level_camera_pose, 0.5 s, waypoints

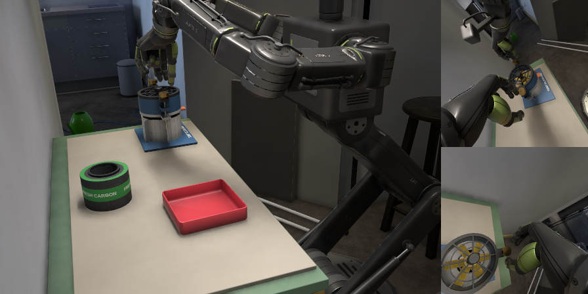R -214 292 1332, 1 100 1, -94 1 33, 36, tips 15 21 124, 23 72 125, 6 72 125, -10 40 66, -21 39 60. L -148 268 1133, 0 100 1, 49 1 -87, 36, tips 15 -21 125, 24 -72 125, 7 -72 125, -10 -40 66, -22 -40 60. Base. Camera 486, -2 38 93, 100 4 0
R446573583501600501406501533036t500500500i500500500m500500500r500500500l500500500 L463567533500600501549501413036t500500500i500500500m500500500r500500500l500500500 B500500500

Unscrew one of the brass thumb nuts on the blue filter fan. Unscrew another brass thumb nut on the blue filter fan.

L459571541500600501495501400036t500500499
